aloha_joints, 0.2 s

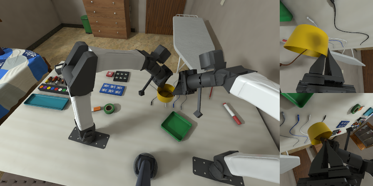R joints 29 -13 118 34 65 6, 311 -73 1028, 32 66 -68, -62 69 38, 4. L joints 40 16 98 28 81 -6, 395 -8 967, 37 -51 -78, 76 64 -5, 4. Camera -65 7 1470, 60 15 -78, 24 -97 0
[0.696, 0.273, 1.711, 0.493, 1.419, -0.104, 0.06, 0.513, -0.227, 2.058, 0.587, 1.141, 0.097, 0.06]

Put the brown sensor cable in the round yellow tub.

[0.696, 0.273, 1.711, 0.493, 1.419, -0.104, 0.00, 0.510, -0.227, 2.141, 0.454, 1.188, 0.220, 0.00]
